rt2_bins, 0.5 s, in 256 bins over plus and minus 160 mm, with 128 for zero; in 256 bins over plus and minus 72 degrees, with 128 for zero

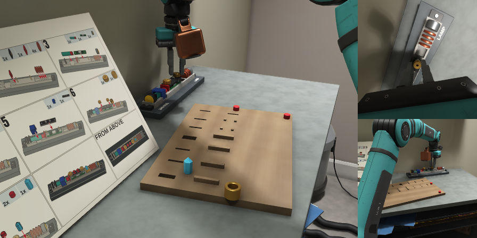R 868 -376 68, 0 0 -100, -62 -79 0, 20. Camera 218 395 358, 58 -71 -40, -77 -64 1

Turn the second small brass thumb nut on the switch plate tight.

0 128 128 128 128 128 44 217
